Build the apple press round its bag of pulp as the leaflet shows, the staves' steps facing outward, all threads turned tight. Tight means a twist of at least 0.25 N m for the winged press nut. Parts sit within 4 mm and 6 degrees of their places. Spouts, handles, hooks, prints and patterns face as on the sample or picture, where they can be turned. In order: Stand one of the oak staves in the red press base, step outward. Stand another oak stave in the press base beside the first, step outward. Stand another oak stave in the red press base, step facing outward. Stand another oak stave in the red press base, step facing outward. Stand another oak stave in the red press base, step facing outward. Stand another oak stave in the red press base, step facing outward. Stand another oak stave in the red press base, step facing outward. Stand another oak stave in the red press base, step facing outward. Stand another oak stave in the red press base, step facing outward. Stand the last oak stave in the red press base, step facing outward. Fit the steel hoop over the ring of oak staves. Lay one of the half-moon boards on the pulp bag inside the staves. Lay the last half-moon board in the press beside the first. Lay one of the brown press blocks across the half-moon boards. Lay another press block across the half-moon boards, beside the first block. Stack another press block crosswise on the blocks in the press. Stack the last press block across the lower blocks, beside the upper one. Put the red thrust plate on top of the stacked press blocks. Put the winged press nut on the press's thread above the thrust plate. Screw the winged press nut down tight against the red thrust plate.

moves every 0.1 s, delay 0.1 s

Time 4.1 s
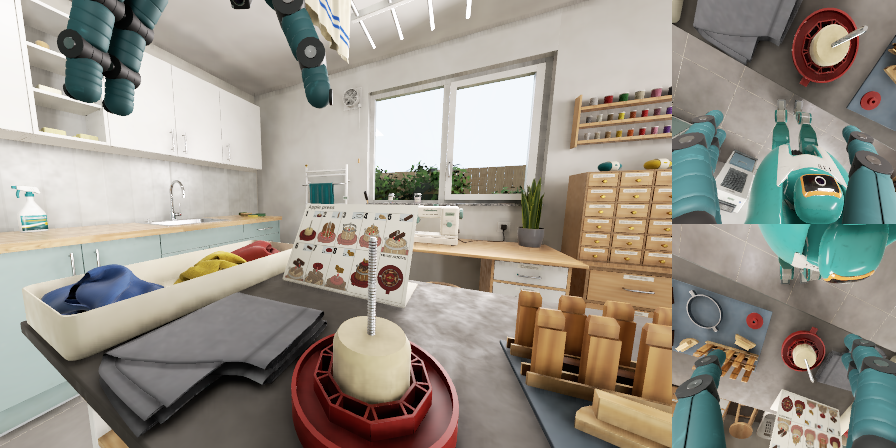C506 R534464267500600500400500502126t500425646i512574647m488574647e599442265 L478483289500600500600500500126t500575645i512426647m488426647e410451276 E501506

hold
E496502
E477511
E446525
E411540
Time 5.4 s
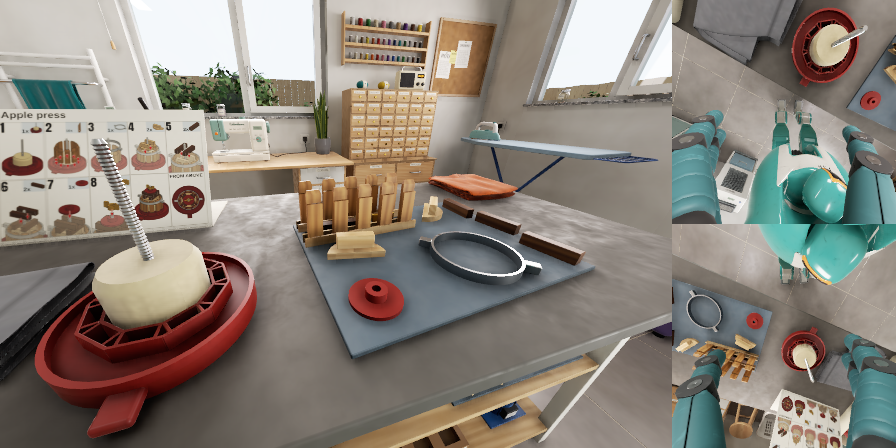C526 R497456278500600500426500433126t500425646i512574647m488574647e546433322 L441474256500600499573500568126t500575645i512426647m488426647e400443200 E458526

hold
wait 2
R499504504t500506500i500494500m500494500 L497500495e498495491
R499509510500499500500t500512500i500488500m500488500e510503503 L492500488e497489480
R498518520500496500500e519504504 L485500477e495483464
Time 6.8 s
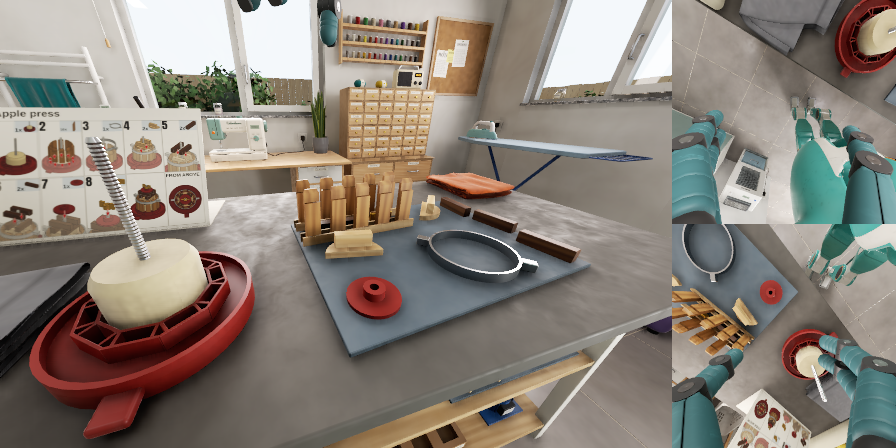C526 R493487312501600502470502405079t500448646i512543647m488543647e563448328 L417474216500600500573500568126t500575645i512426647m488426647e400440144 E458526

R495541544502475500500t500509500i500488500m500488500 L468501449
R495541544502476501500t500509500i500488500m500488500 L471500454
R495541544502476501500t500509500i500488500m500488500 L476499462
R495541544502476500500t500511500i500495500m500495500 L483499474
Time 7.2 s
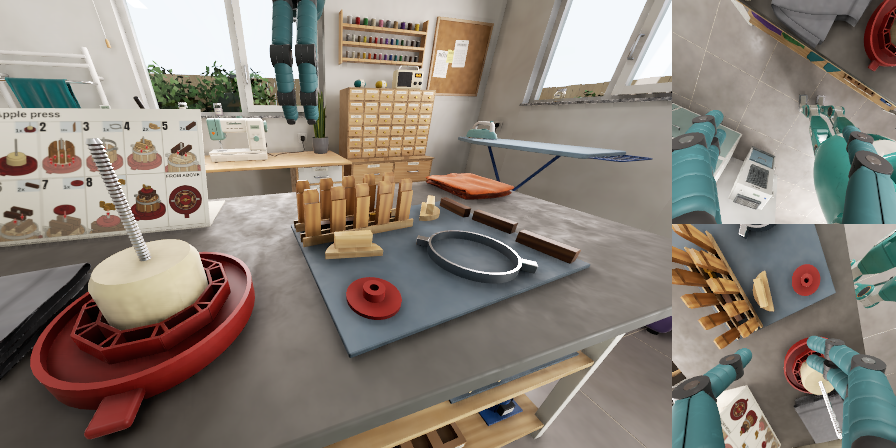C526 R491504331500600503505503400055t500458646i512530647m488530647e564458330 L404474195501600500573499568126t500575645i512426647m488426647e410442124 E458526

R495540542501477500500t500512500i500495500m500495500 L490500484499500501500
R496538536501483500500t500512500 L495500493
R497534528501489501500t500503499i500496499m500496499
R498526516t500512496i500489497m500489497 L500500500
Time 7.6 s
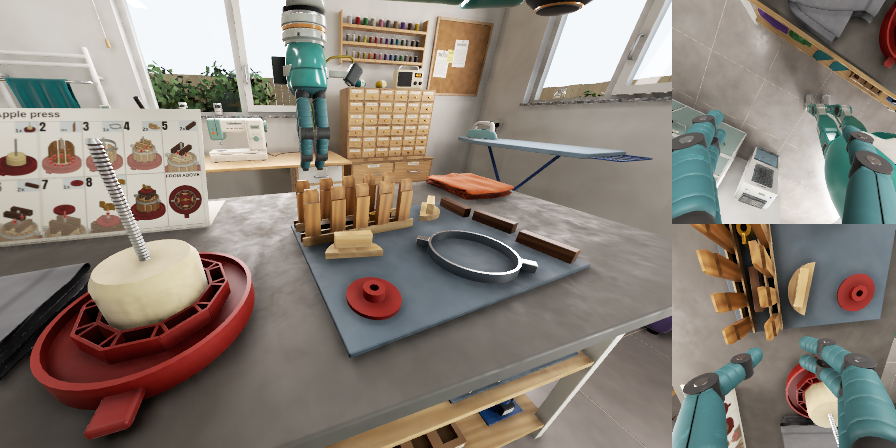C526 R489521347499600504533504406036t500471646i512524647m488524647e562467331 L400474189500600499573500568126t500575645i512426647m488426647e413442121 E458526

R499516506t500503499i500498499m500498499
R499507501501500500500t500513497i500492498m500492498
Rt500499502i500505502m500505502
hold
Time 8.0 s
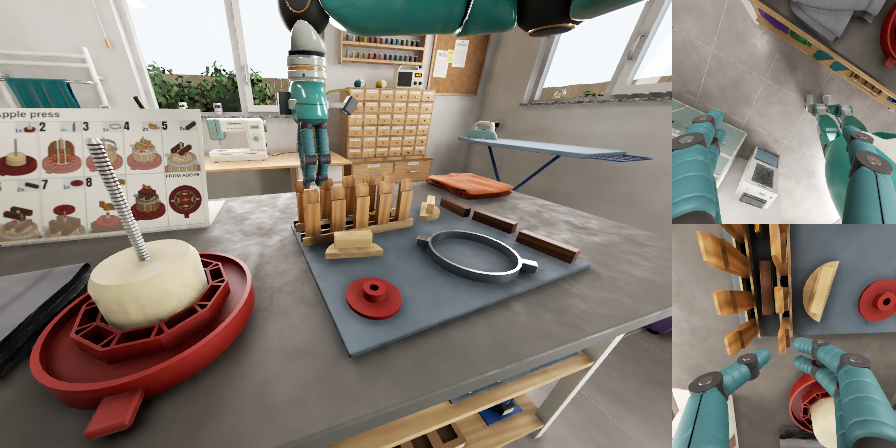C526 R489527350499600505536505407021t500479643i512517645m488517645e562469331 L400474189500600499573501568126t500575645i512426647m488426647e413442121 E458526

R500500500t500496502
R500501500t500502500i500496500m500496500
R500506500t500505500
R501512500
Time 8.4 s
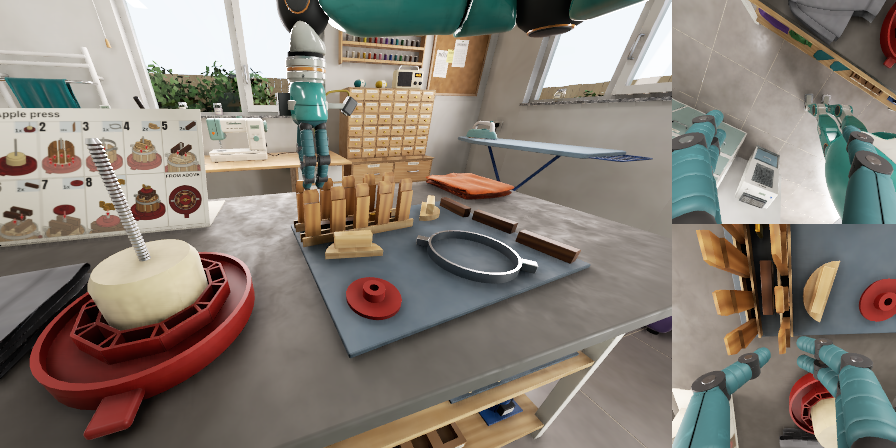C526 R489528350498600505536505407026t500478645i512520647m488520647e562469331 L400474189500600499573501568126t500575645i512426647m488426647e413442121 E458526

R501519500t500504500i500495500m500495500
R500523499t500504500i500496500m500496500
R500521500t500504500i500496500m500496500
R500515500t500504500i500495500m500495500
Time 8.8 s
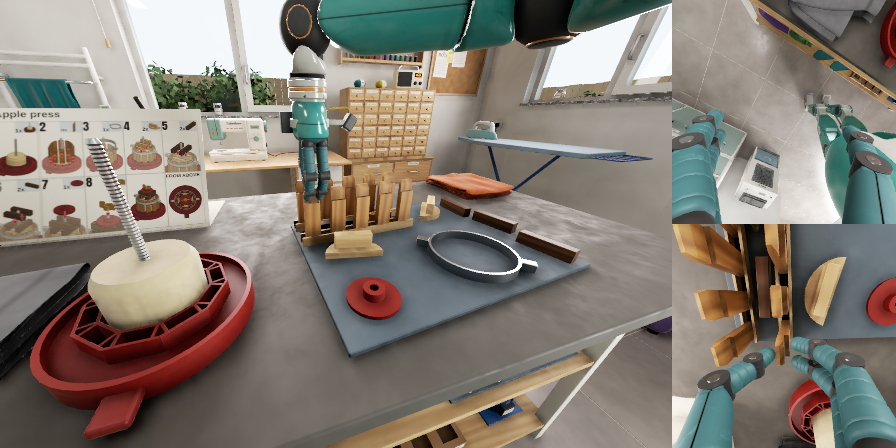C526 R489536350499600505536505407014t500483645i512514646m488514646e562473331 L400474189500600499573501568126t500575645i512426647m488426647e413442121 E458526

R500508500500499501500t500504500
Rt500504499i500498499m500498499
R500500500500500500500t500512495i500492496m500492496
Rt500519490i500486493m500486493
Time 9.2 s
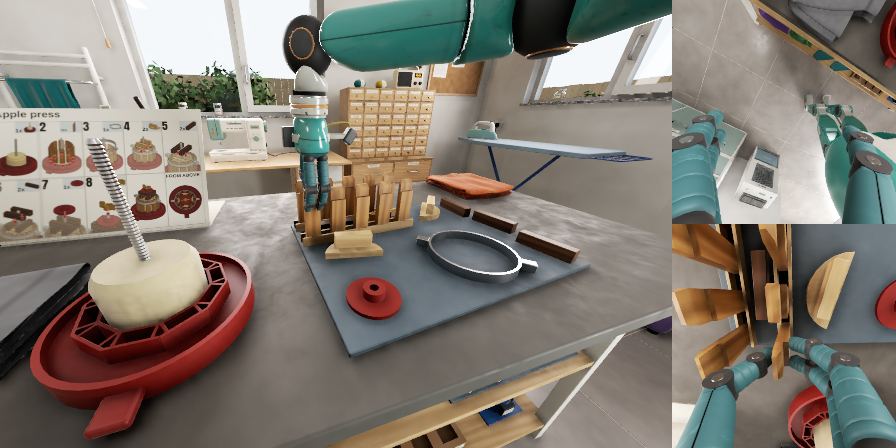C526 R489539350498600505536505407011t500484646i512513647m488512647e562474331 L400474189500600499573501568126t500575645i512426647m488426647e413442121 E458526

Rt500520490i500485493m500485493
Rt500520490i500484493m500484493
R500493500t500519491
R499487500
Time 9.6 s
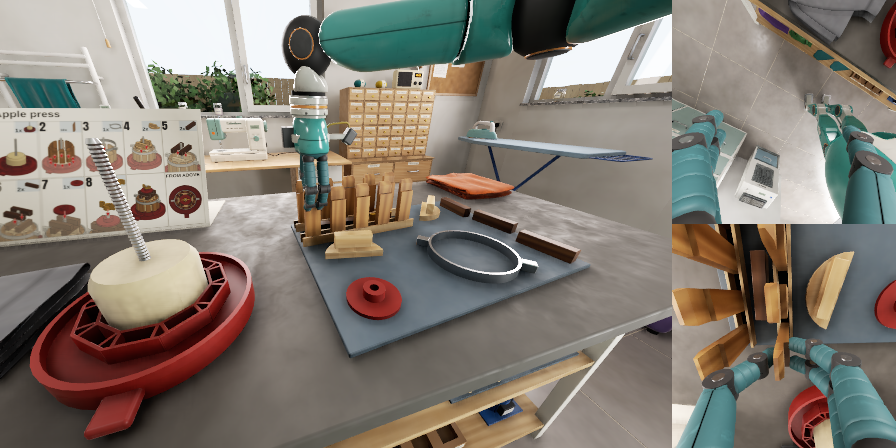C526 R489539350498600505536505407008t500486645i512512646m488512646e562474331 L400474189500600499573501568126t500575645i512426647m488426647e413442121 E458526

R495478498500503500500
R490474494500509500500
R484475490500521500500
R479480487500534500500
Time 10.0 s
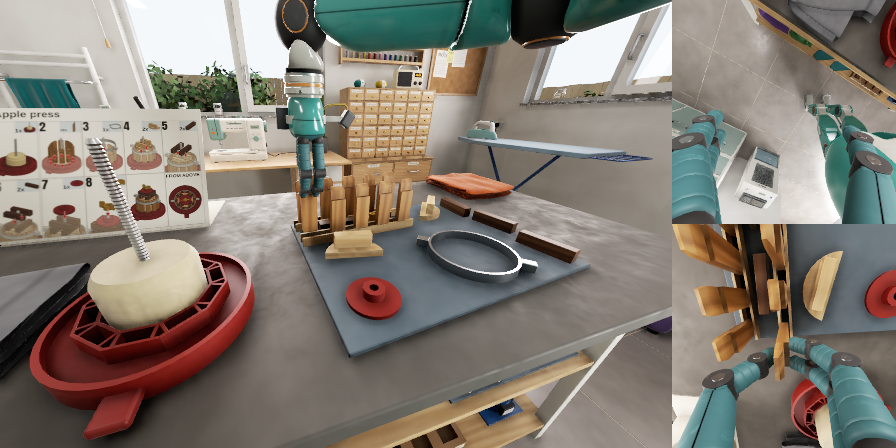C526 R486530349498600505527505404008t500486645i512512646m488512646e559470331 L400474189500600499573501568126t500575645i512426647m488426647e413442121 E458526

R477483487499542500500e475492500
R478485487499544500500e474492499
R479486488500545500500e475494497
R478486487500546500500e474495496
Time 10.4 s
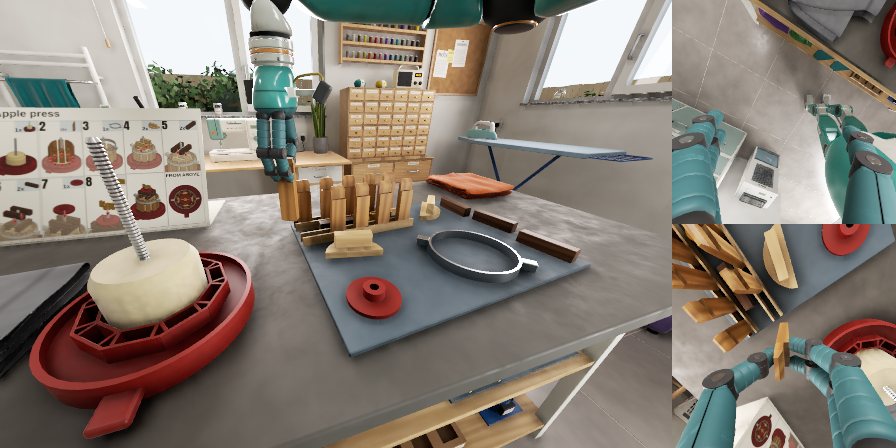C526 R477522343502600505467505406008t500486645i512512646m488512646e548467331 L400474189500600499573501568126t500575645i512426647m488426647e413442121 E458526

R478488487500545500500e474495496
R478489487499545500500
R478486488500545500500
R478486488500545500500
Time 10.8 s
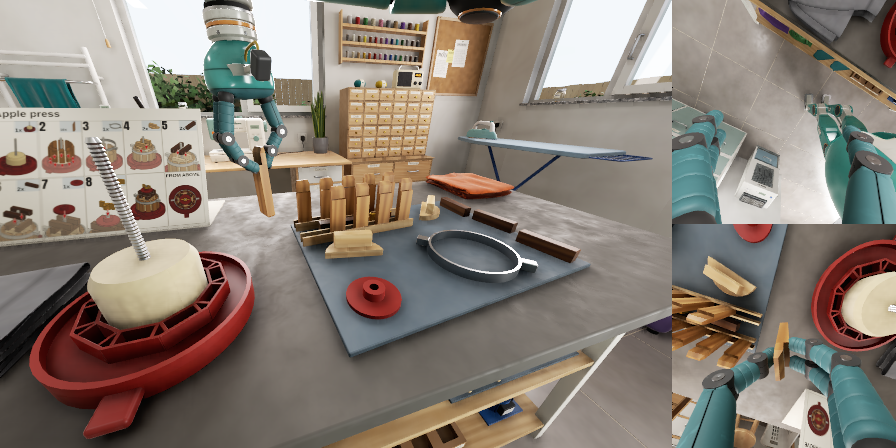C526 R467517338504600502415505447008t500486645i512512646m488512646e537465329 L400474189500600499573501568126t500575645i512426647m488426647e413442121 E458526

R479488487500546500500
R479488487500546501500
R478488488500545500500e479491491
R478487488499545500500e478490490
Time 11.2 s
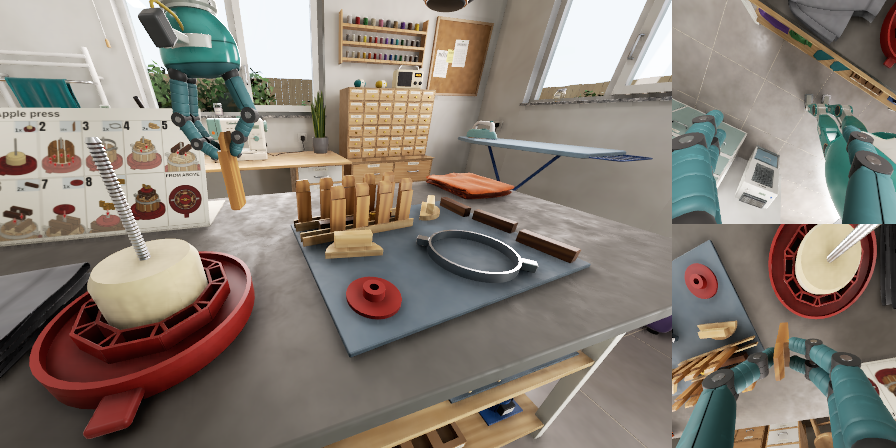C526 R457510331505600499402505520008t500486645i512512646m488512646e527463325 L400474189500600499573501568126t500575645i512426647m488426647e413442121 E458526

R478487487500546500500e480492490
R479488487500546500500e481494489
R478489487500545500500e481494489
R477488487500543501500e481493488
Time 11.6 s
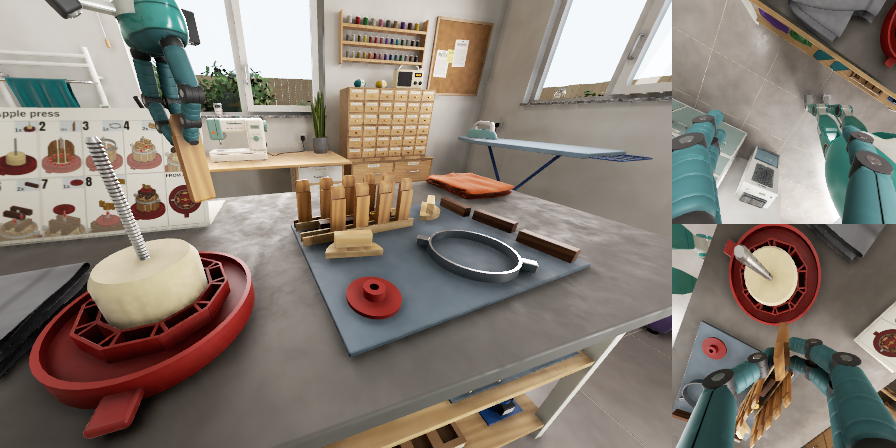C526 R448506327504600496430506571008t500486645i512512646m488512646e518460320 L400474189500600499573501568126t500575645i512426647m488426647e413442121 E458526

R476492486500535500500
R477493486500525500500
R484501490500514500500
R493507496
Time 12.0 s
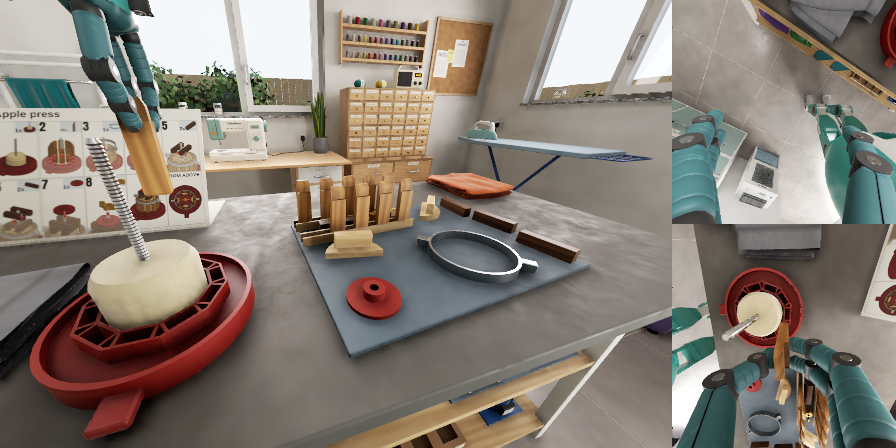C526 R439503321502600495469506595008t500486645i512512646m488512646e510458315 L400474189500600499573501568126t500575645i512426647m488426647e413442121 E458526

R498507499500501501500
hold
R500500500500500500500
hold
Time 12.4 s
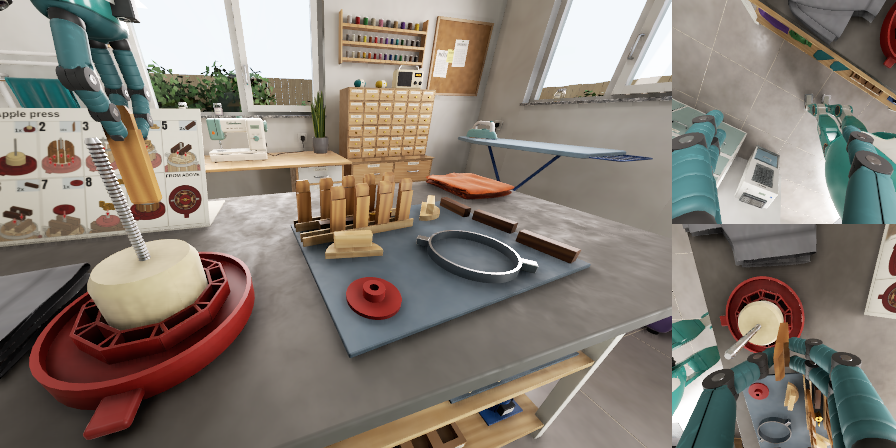C526 R437505320501600495471505596008t500486645i512512646m488512646e510459315 L400474189500600499573501568126t500575645i512426647m488426647e413442121 E458526

hold
R501505501501500500500
R501512502502500500500
R501523502502500500500
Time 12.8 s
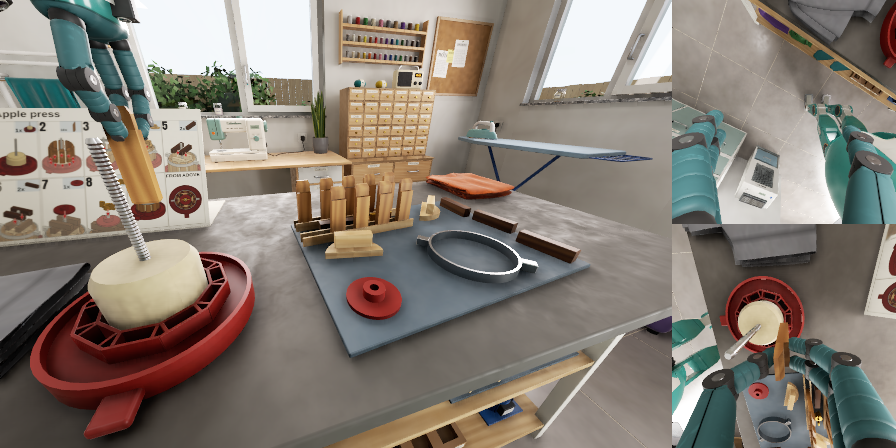C526 R438506320501600496471504596008t500486645i512512646m488512646e510461315 L400474189500600499573501568126t500575645i512426647m488426647e413442121 E458526

R501533501502500500500
R501540501
R500540500
R500532500e501514501
